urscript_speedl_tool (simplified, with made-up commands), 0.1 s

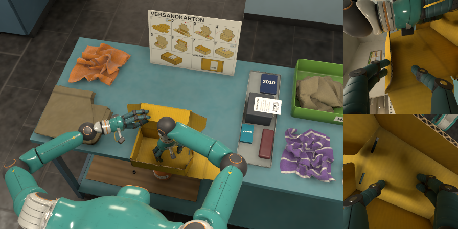R -81 1468 736, -1 100 0, -94 -1 -34, 66, tips 0 -42 145, 12 41 146, -12 41 146. L -171 1316 826, 95 12 30, -17 98 14, 47, tips 0 31 145, 12 -32 147, -12 -35 147. Base. Camera 2287, -4 84 54, 100 5 0

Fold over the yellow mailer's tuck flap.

right: speedl(in_tool([0.000, 0.000, 0.000, 0.00, 0.00, 0.00]), a=5)
right: rq_move(106)
right: set_thumb([0.000, 0.000, 0.000])
right: set_index([0.000, 0.000, 0.000])
right: set_middle([0.000, 0.000, 0.000])
left: speedl(in_tool([-0.096, 0.051, -0.185, 0.02, -0.04, 0.06]), a=5)
left: rq_move(166)
left: set_thumb([0.000, 0.000, 0.000])
left: set_index([0.000, 0.000, 0.000])
left: set_middle([0.000, 0.017, -0.002])
set_base([0.000, 0.000, 0.00])
